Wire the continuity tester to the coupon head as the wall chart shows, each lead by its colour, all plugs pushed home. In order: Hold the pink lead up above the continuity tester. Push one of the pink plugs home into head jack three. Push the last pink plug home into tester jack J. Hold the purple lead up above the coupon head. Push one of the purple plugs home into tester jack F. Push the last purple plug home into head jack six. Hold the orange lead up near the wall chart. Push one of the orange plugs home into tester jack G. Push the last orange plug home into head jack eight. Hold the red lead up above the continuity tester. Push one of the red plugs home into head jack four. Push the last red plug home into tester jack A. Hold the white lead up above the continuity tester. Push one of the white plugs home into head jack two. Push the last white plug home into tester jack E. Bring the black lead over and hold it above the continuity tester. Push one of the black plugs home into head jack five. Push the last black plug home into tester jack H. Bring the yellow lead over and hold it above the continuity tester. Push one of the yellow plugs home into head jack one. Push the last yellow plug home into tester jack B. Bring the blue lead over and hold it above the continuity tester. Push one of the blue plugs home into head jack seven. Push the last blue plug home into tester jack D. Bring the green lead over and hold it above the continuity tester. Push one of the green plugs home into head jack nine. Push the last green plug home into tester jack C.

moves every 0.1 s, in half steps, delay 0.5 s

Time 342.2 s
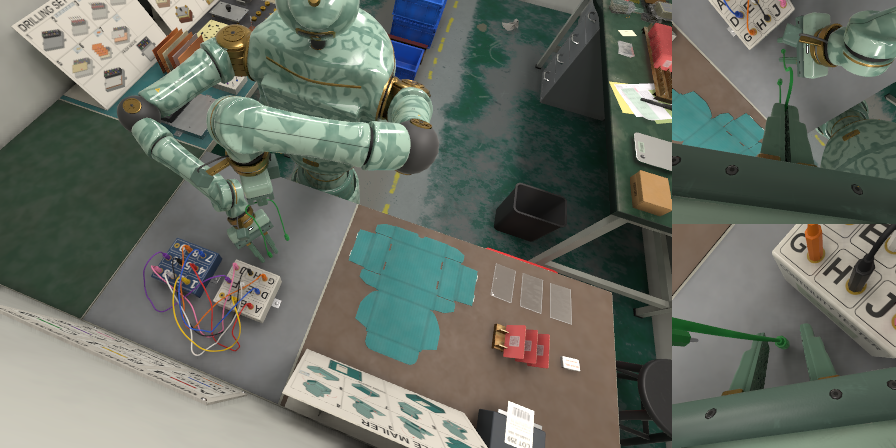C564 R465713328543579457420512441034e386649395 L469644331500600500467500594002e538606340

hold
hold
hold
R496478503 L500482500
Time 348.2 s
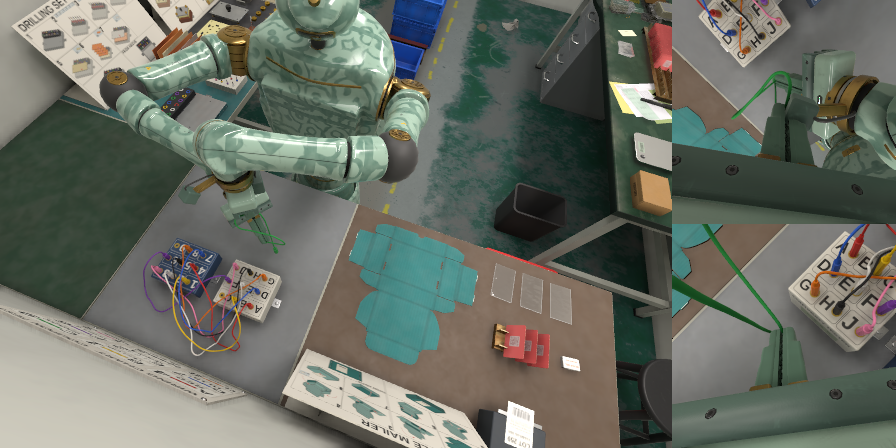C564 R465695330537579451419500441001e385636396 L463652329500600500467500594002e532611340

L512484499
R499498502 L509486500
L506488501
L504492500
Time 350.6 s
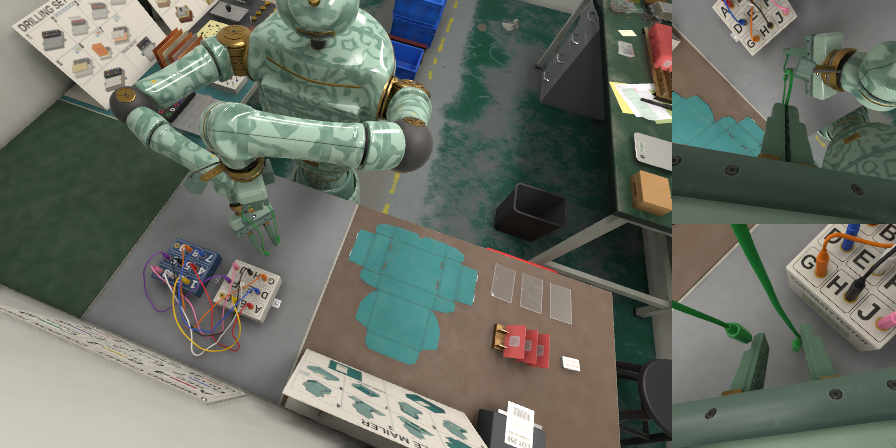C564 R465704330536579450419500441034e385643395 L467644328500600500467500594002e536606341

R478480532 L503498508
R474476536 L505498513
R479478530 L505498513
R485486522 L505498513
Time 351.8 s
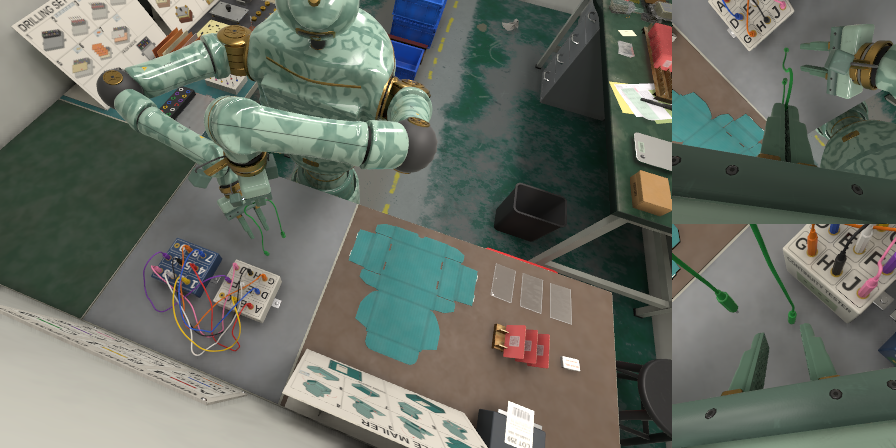C564 R459698339536579450419500441034e378639403 L468644331500600500467500594002e538606341

hold
hold
hold
R502518486509500495500
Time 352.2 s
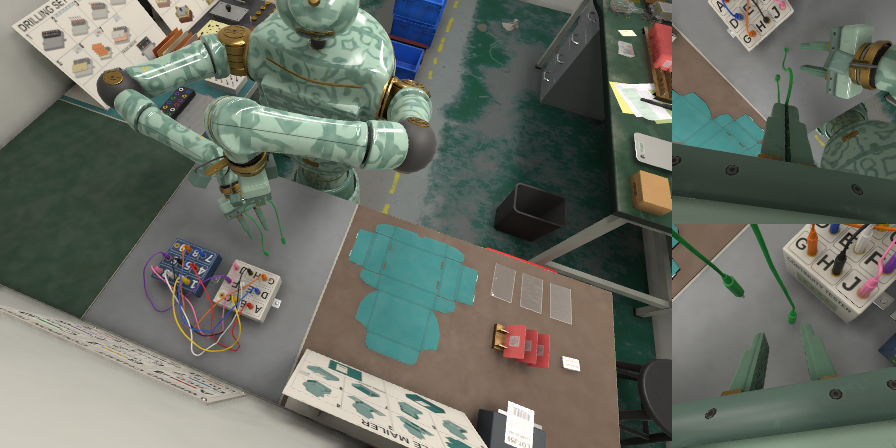C564 R459698339536579450419500441034e378639403 L468644331500600500467500594002e538605341

R504538469517500492500
R509550462519500493500
R513550467516500494500
R515544474
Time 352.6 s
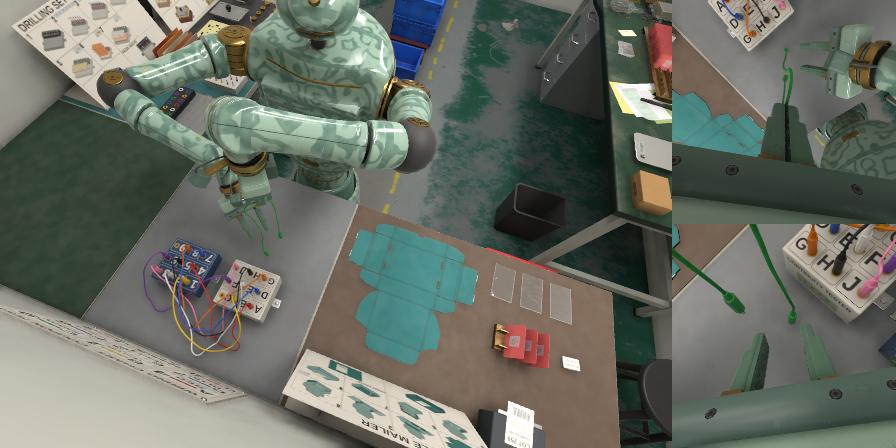C564 R459698338537579451419501441034e378639403 L468644331500600500467500594002e538605341

R515534483
R509520491500500500500
hold
hold
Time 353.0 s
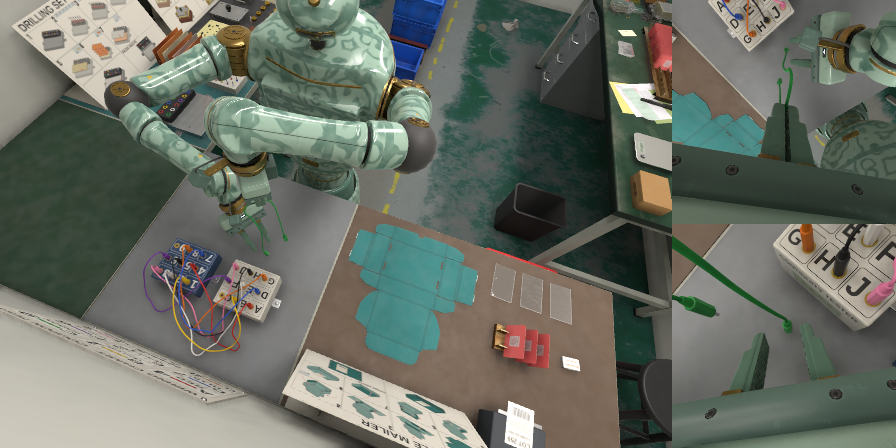C564 R461709331541583462420513442034e383644397 L468644331500600500467500594002e538605341

R501498503
hold
hold
hold
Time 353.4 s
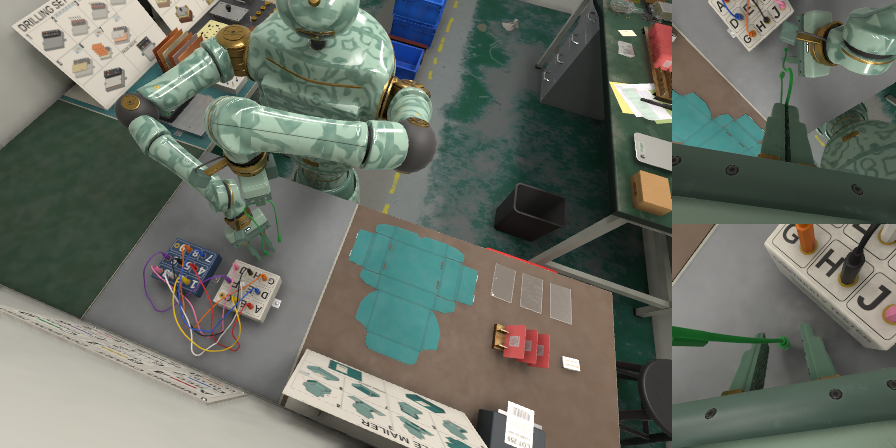C564 R463713328541583462420513442034e386647394 L468644331500600500467500594002e538605341

R499498502500500500466
hold
hold
R500500500
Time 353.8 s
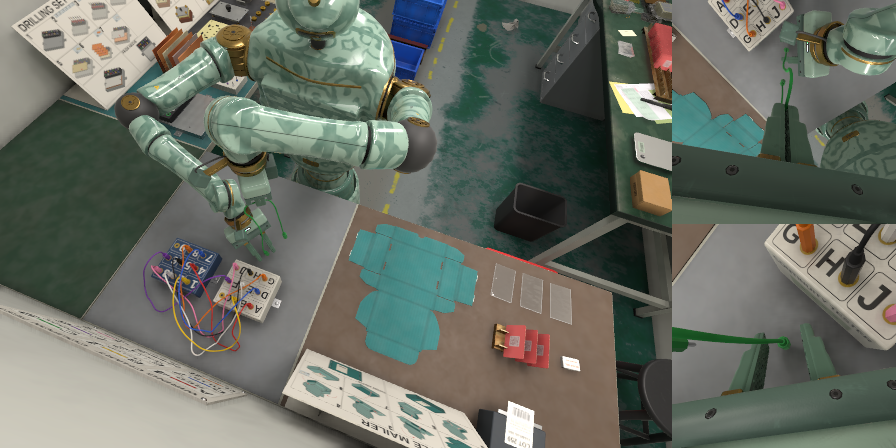C564 R463713329541583462420513442034e386647394 L468644331500600500467500594002e538605341

hold
hold
hold
R495480502 L500484500
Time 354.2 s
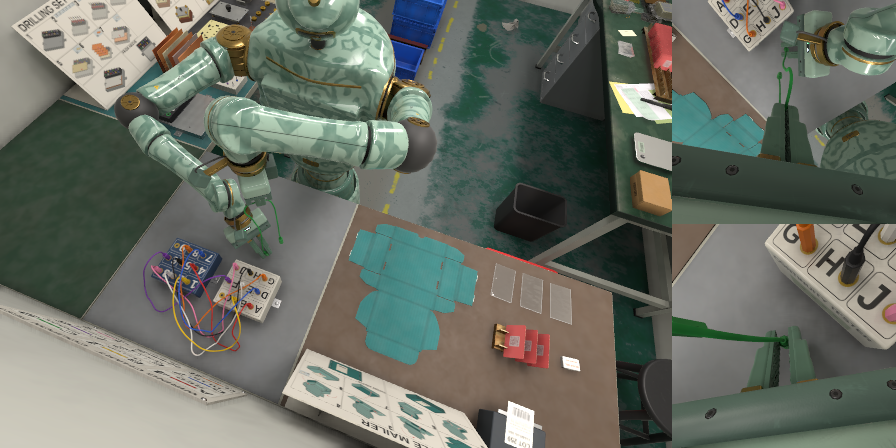C564 R463712329541583462420513442011e386647394 L468644331500600500467500594002e538605341

R485458504499504502500 L499466502
R464444510497510501500 L494456504
R443440518496514503500 L488452501
R429438520496516503500 L480458500
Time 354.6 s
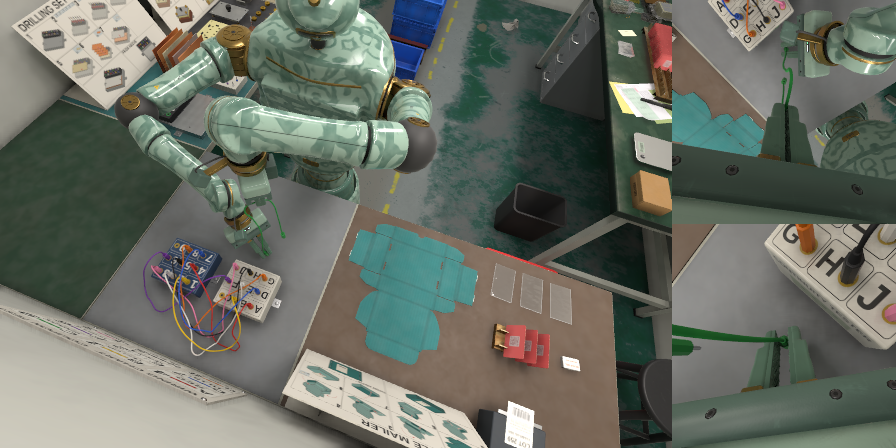C564 R463712329541583462420513442011e386647394 L468644331500600500467500594002e538605341

R424438520496518503500 L474466499
R423440519496518503500 L472478498
R423442519496518505500 L472492498
R420448516496520505500 L472512498
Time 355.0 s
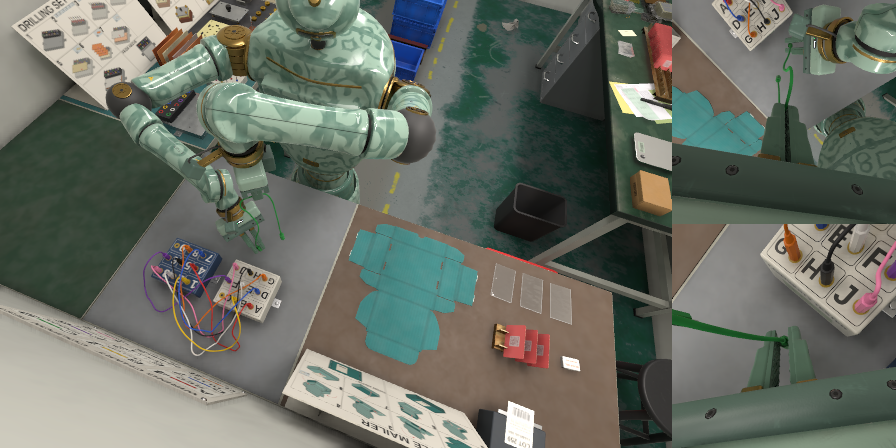C564 R455702331538583458416511447011e380640400 L467636331500600500467500594002e535600345

R414454509496520505500 L474534499
R410468500496522505500 L475562497
R405480491496526505500 L477586498
R402492483495528506500 L481598498e499566464
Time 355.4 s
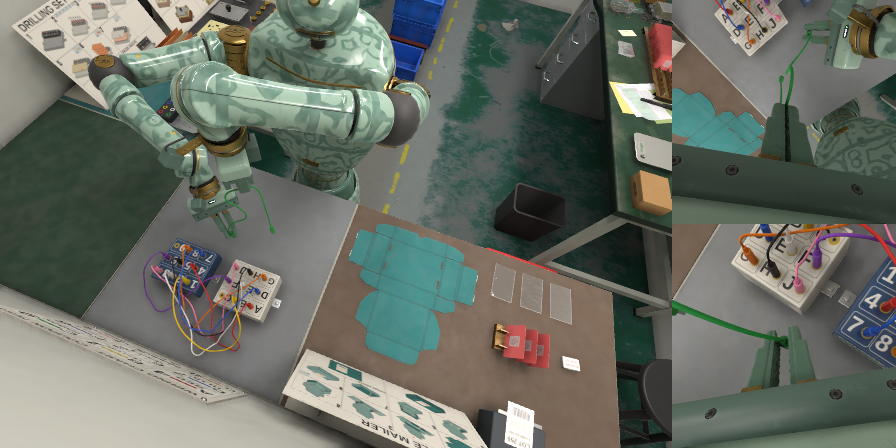C564 R438689335530582451409507458011e372633414 L461631331500600500467500594002e527598349

R403498481493528506500 L489596499
R420512482493522506500 L495576502
R442526488496516505500 L499554502
R467546496498510504500 L501536503
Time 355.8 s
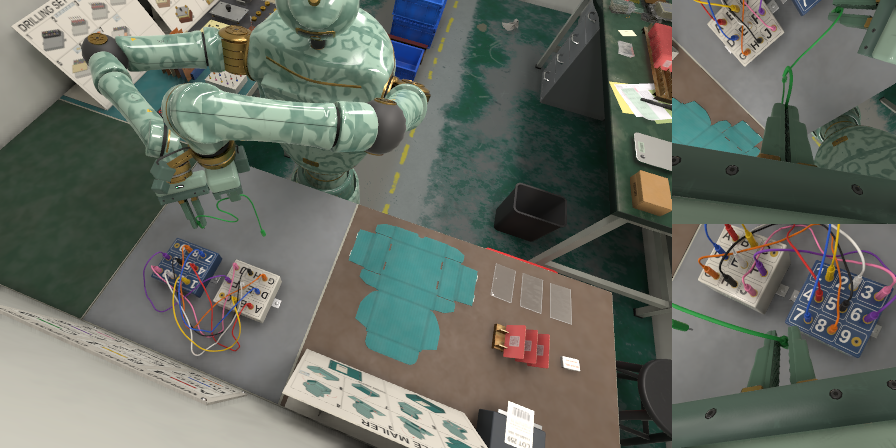C564 R419682335518581444404504474011e367631425 L455644330501600500467500594002e523605346

R489560499 L502526501
R499558502 L502514501
R501544503
R501524503
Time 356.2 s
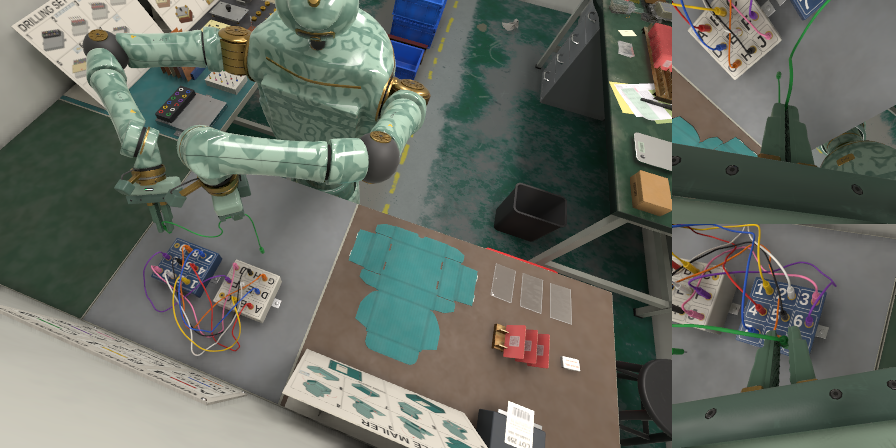C564 R401684331506579438400500490011e365633430 L454661330500600500467500594002e524616340

hold
R502500501
hold
R502500501
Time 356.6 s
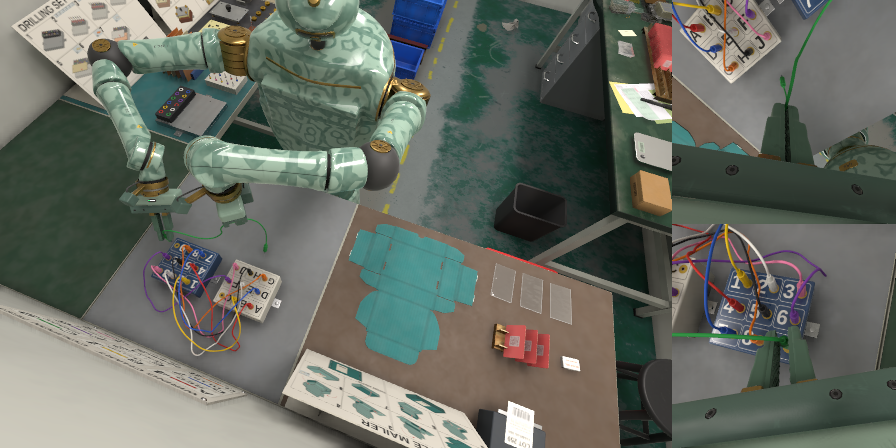C564 R399697331504579438400499492011e365638429 L454665330500600500467500594002e524618339

R504506502
R505514503e502500496
R504518502
R502514501
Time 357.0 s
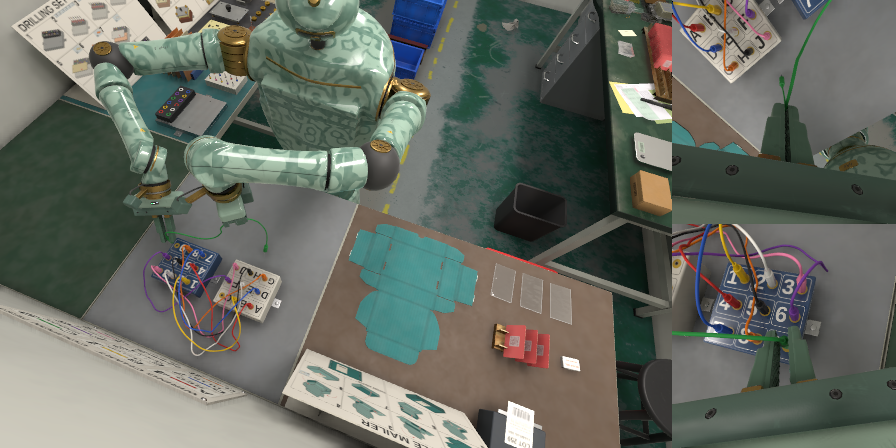C564 R399697331504578438400499492011e365639429 L454665330500600500467500594002e524618339

R500514500
R500512500
hold
R502506501501500498500
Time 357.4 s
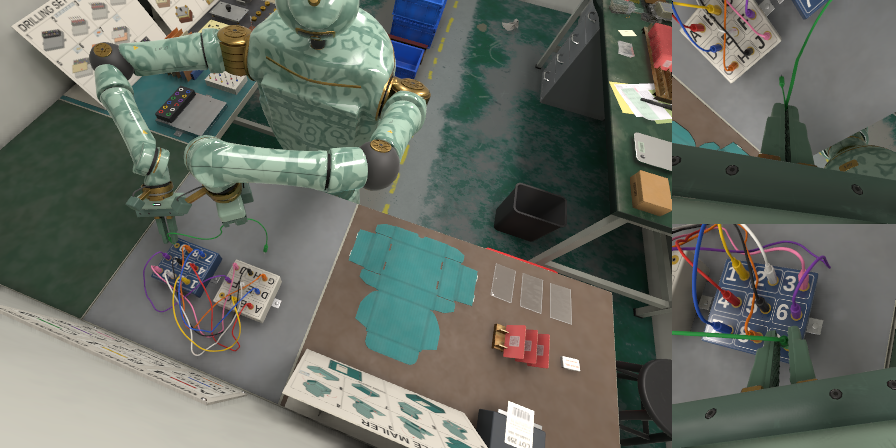C564 R400700331504578438400499492011e365639428 L454665330500600500467500594002e524618339

hold
hold
hold
R502504501
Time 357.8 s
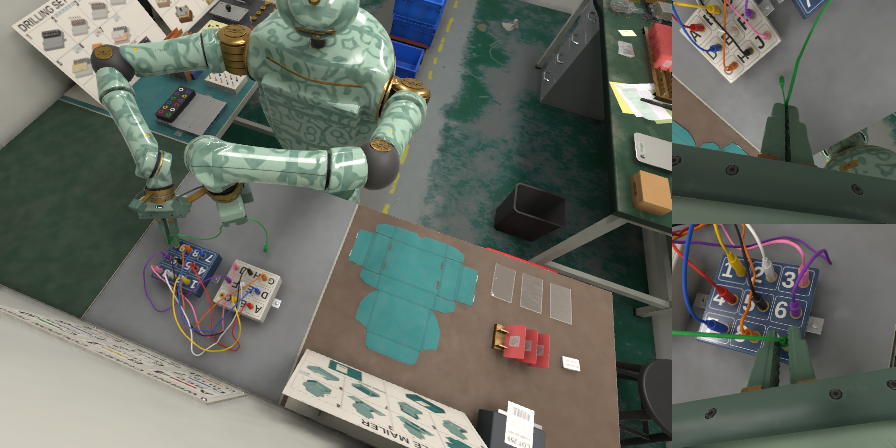C564 R400702331504578438400498492011e365640428 L454665330500600500467500594002e524618339

R502508501
R502512501
R502518501
R502522501
R502524501
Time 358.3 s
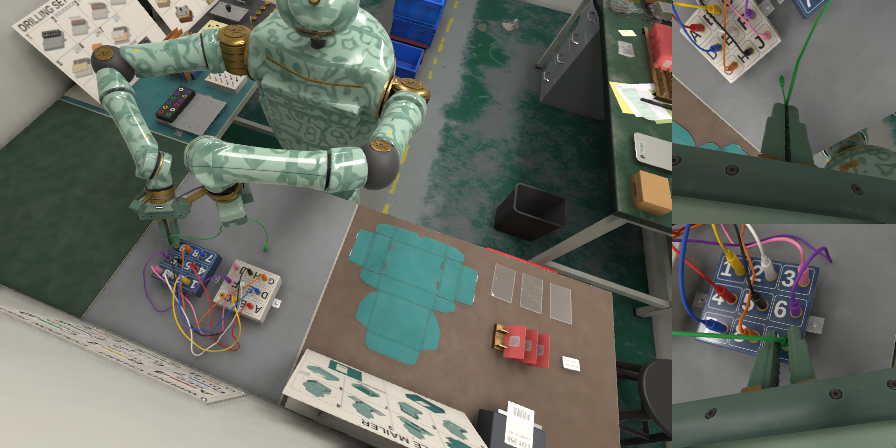C564 R400703331504578438400499492011e365641427 L454665330500600500467500594002e524618339

hold
hold
hold
R502514501
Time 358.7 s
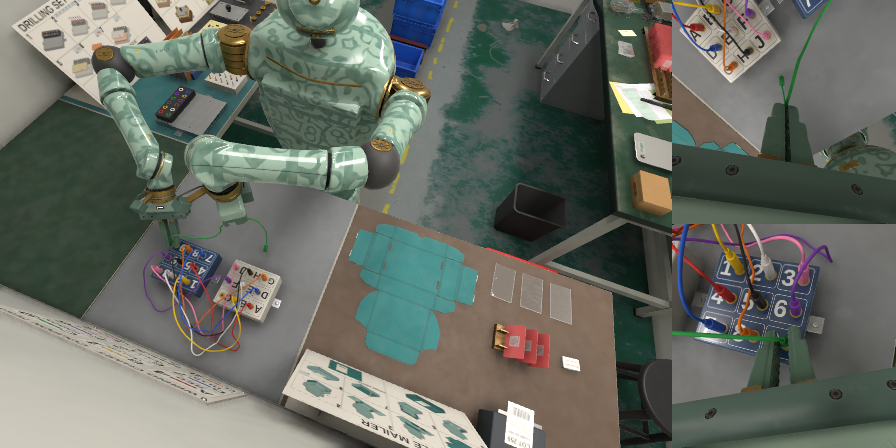C564 R400704331504578437400499492011e365642427 L454665330500600500467500594002e524618339

R502508501
R502502501
R502498501
R502494501
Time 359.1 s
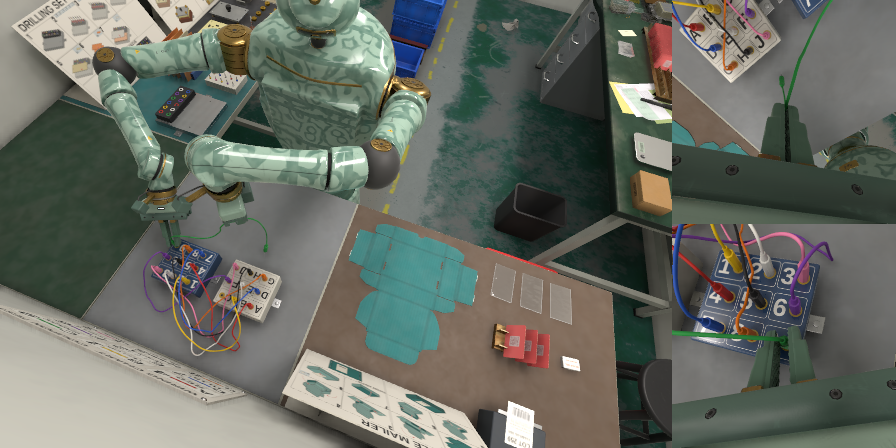C564 R400704331504578437400499492011e365642427 L454665330500600500467500594002e524618339

hold
hold
R502494501500500500510
hold
hold
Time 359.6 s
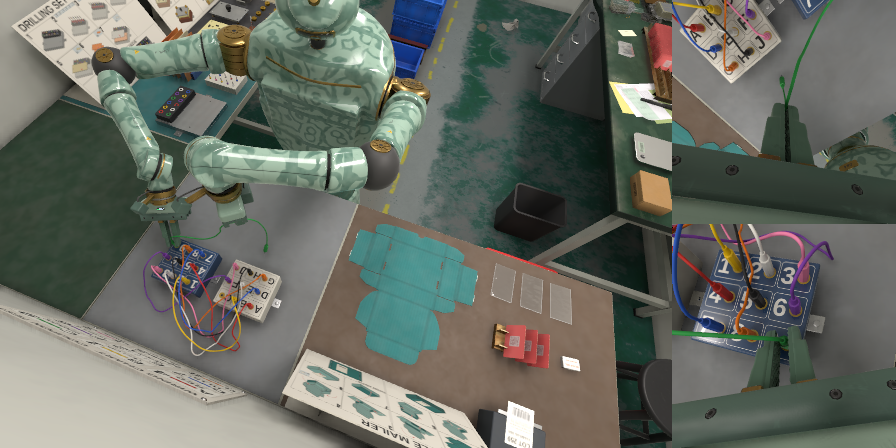C564 R400704331504579438400499492011e365642427 L454665330500600500467500594002e524618339

R501500503
R500490509
R500474520
R499452535
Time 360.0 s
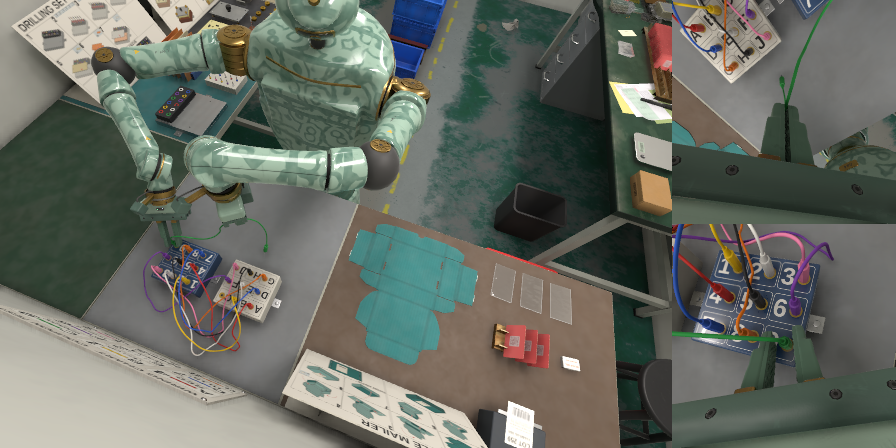C564 R400703331504579438400499492021e365641427 L454665330500600500467500594002e524618339

R499432550
R503428565500498500500
R513438577500494500500
R534456582501490498500
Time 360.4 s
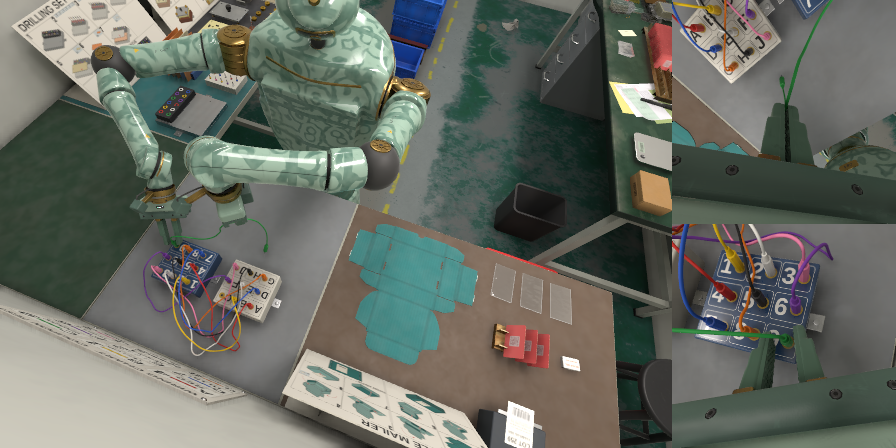C564 R400701333504579438400499492021e365640429 L454665330500600500467500594002e524618339

R558476584501482498500
R574490572501478498500
R585500551500478500500
R594510522502480501500e502486453
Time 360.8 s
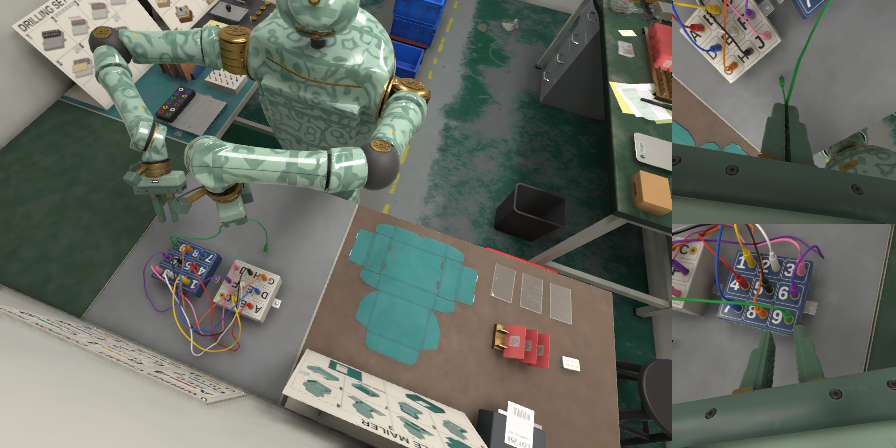C564 R402686349506578438401499489021e362636443 L454665330500600500467500594002e524618339

R601516492503482499500
R602518470501484498500
R604520462501484498500
R599524462500486500500
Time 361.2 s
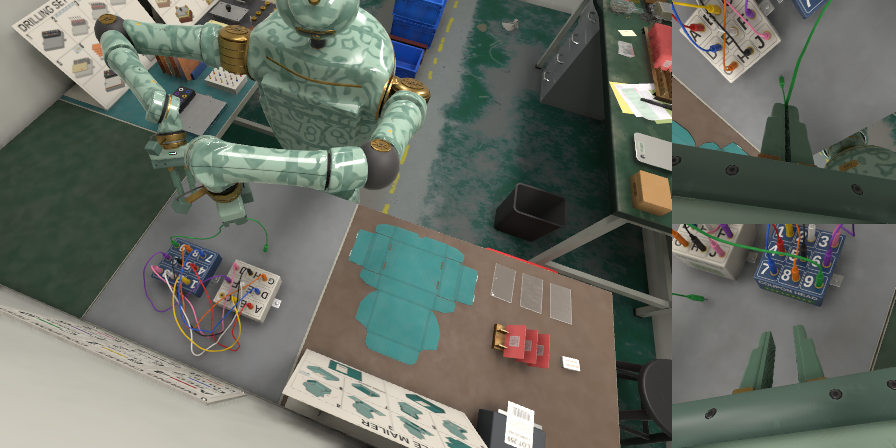C564 R415684361514578439403499476021e361636451 L454665330500600500467500594002e524618339

R588530462500488500500
R567532465500492500500
R539532474
R517524483498498499500
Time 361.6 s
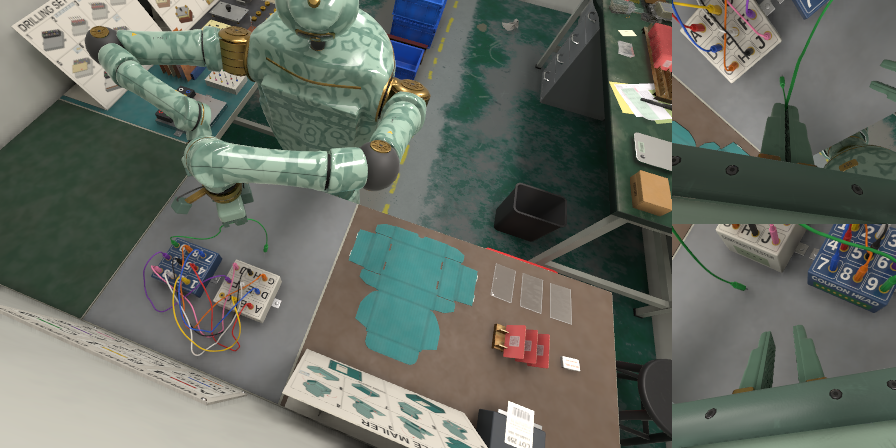C564 R440689356522579443407500463021e365633428 L454665330500600500467500594002e524618339

R505512494
hold
hold
hold
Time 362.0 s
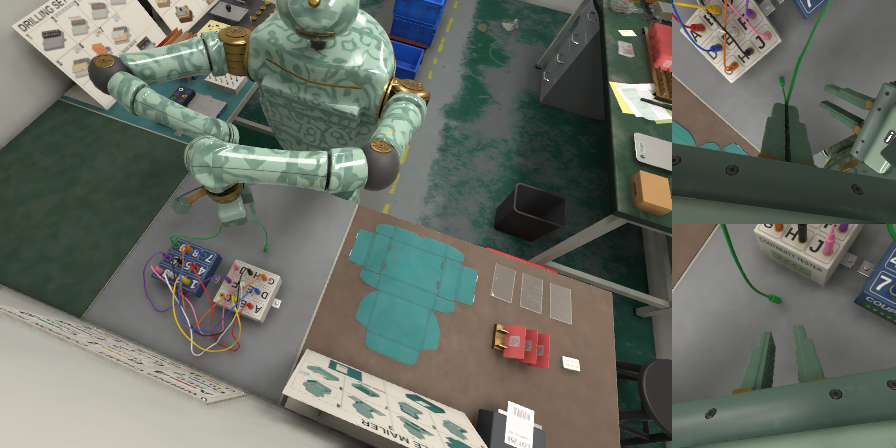C564 R452695349525579444409499459021e374636410 L454665330500600500467500594002e524618339

R509516491500500500513
R517536477
R524550467
R529554463
R527544462
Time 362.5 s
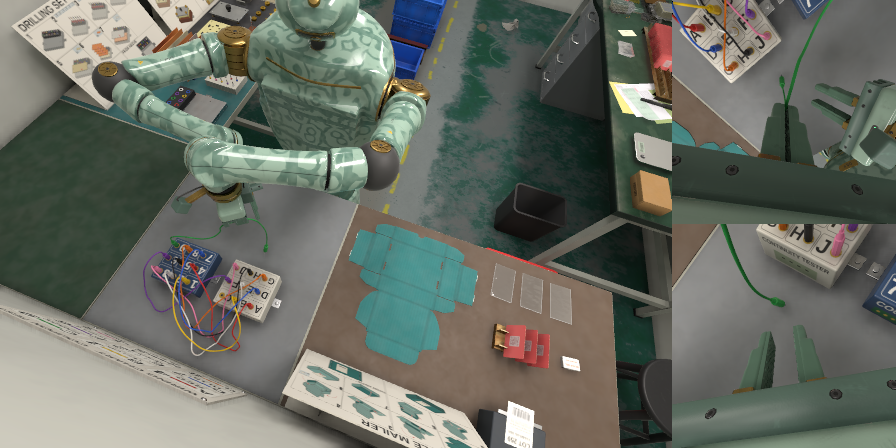C564 R453697348525579444409500459021e374638409 L454665330500600500467500594002e524618339

R522532462
R517522464
R514516471
R508508484
